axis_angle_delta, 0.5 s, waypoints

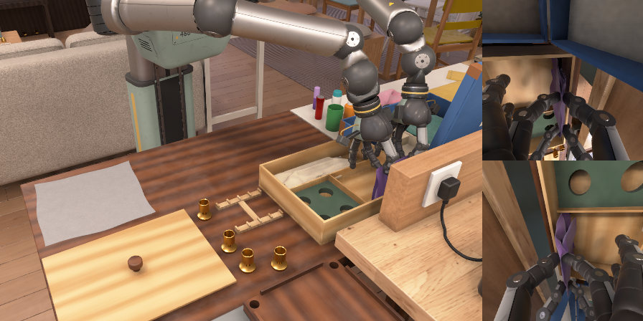R 737 70 926, 33 17 -93, -93 22 -29, 0, tips 0 -12 146, 23 80 144, 0 5 148, -23 80 144. L 756 152 926, 24 -23 -94, 93 -23 29, 0, tips 0 9 146, 23 -80 144, 0 -9 147, -23 -80 144. Base. Camera 1141 -753 1505, -62 56 -55, 67 74 0

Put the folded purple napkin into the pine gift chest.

right position: -5.7 1.1 -3.6; rotation: 0.24 0.97 0.00 12.3; thumb: 0.0 0.8 -0.3; index: 0.0 -0.1 -0.1; middle: 0.0 -1.2 -0.6; ring: 0.0 0.0 0.0
left position: -5.8 1.2 -3.4; rotation: 0.25 0.97 0.00 12.0; thumb: 0.0 -0.9 -0.4; index: 0.0 0.0 0.0; middle: 0.0 1.3 -0.5; ring: 0.0 0.1 0.0
base: 0.0 0.0 0.0
